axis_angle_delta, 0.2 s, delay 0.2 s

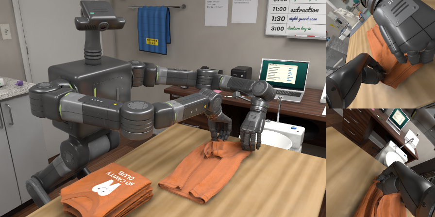R 433 252 21, 0 -1 -100, 0 100 -1, 0, tips 14 38 124, 21 53 126, 3 52 126, -13 47 122, -28 48 109. L 563 246 20, 0 0 -100, 0 100 0, 0, tips 15 -41 124, 22 -52 126, 5 -50 125, -13 -47 122, -28 -49 110. Base. Camera 882 -752 543, -54 77 -34, 82 57 -2

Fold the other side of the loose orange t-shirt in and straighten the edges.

right position: 0.0 0.2 0.0; thumb: 0.2 0.9 -0.5; index: 0.0 0.0 -0.2; middle: 0.1 0.5 -0.2; ring: 0.0 1.1 0.1; little: -0.2 1.3 0.1
left position: 0.0 0.3 -0.1; thumb: 0.1 -0.8 -0.5; index: -0.1 -0.1 -0.1; middle: -0.1 -0.7 -0.1; ring: -0.1 -1.4 0.2; little: -0.2 -1.3 0.1
base: 0.0 0.0 0.0
